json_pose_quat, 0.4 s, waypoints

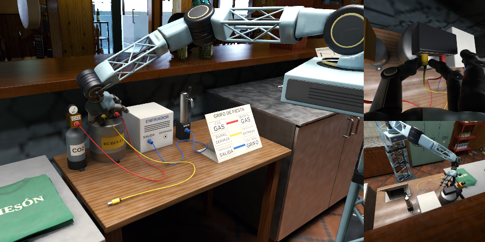R 947 150 228, 40 -56 -72, -37 -82 44, 14, tips 0 -18 174, 30 94 177, 0 19 179, -30 95 177. Base. Camera -38 1040 716, 51 -78 -36, -83 -55 3
{"arm": {"position": [0.947, 0.150, 0.228], "rotation": [0.272, 0.919, -0.124, 0.256], "gripper": 0.014, "thumb": [0.000, -0.018, 0.174], "index": [0.030, 0.094, 0.177], "middle": [0.000, 0.019, 0.179], "ring": [-0.030, 0.095, 0.177]}, "base": [0.000, 0.000, 0.000]}

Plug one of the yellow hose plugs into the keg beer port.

{"arm": {"position": [0.945, 0.152, 0.230], "thumb": [0.000, -0.018, 0.173], "middle": [0.000, 0.020, 0.178], "ring": [-0.030, 0.095, 0.176]}}
